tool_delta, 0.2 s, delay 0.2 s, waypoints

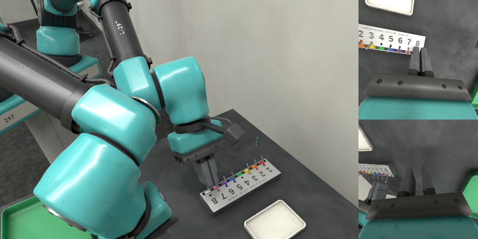R -58 395 182, 28 95 13, -81 30 -49, 17. L 32 396 298, 24 86 -45, -87 -2 -50, 2. Camera 467, -4 64 77, 100 6 0

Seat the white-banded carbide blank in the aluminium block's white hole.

R504504500500501498500 L501500504502499501498
